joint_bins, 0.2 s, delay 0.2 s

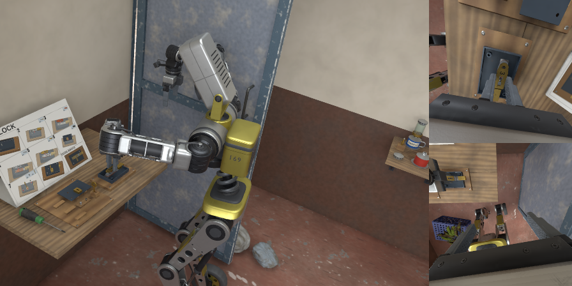R joints 133 52 -97 121 -53 99 -109, 304 -181 1152, 0 0 -100, 0 -100 0, 110. L joints 95 17 -113 86 -84 69 -34, 462 49 874, 0 0 -100, 98 -20 0, 21. Torso joints 413. Base. Camera -237 1425 2005, 16 -83 -53, -95 -27 14

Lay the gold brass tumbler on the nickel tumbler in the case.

128 128 128 128 128 128 128 255 126 128 127 127 127 127 128 0 128 128 128 128
